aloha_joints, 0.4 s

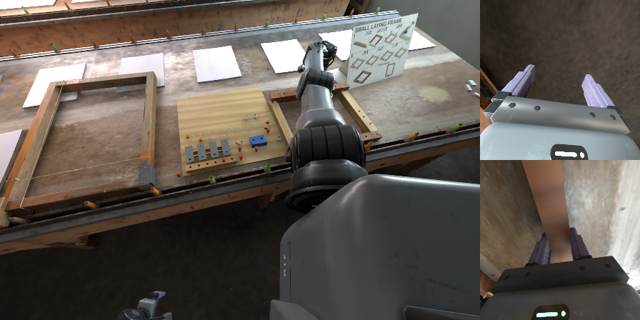R joints -18 66 114 17 39 -83 23, -105 -894 838, 0 0 -100, 33 -94 0, 38. L joints 9 -2 -15 77 -7 -86 22, 464 128 618, 0 0 -100, 0 100 0, 94. Torso joints 373. Base. Head -83 60. Camera 168 -66 1489, 6 -49 -87, -99 -12 0
[0.150, -0.030, -0.258, 1.341, -0.117, -1.493, 0.377, 1.00, -0.309, 1.153, 1.987, 0.303, 0.675, -1.455, 0.393, 0.40, 0.373, 0.000, 0.000, 0.000, -1.451, 1.052]

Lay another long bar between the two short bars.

[0.149, -0.030, -0.259, 1.341, -0.117, -1.493, 0.377, 1.00, -0.292, 1.145, 1.969, 0.320, 0.714, -1.457, 0.357, 0.26, 0.373, 0.000, 0.000, 0.000, -1.451, 1.052]
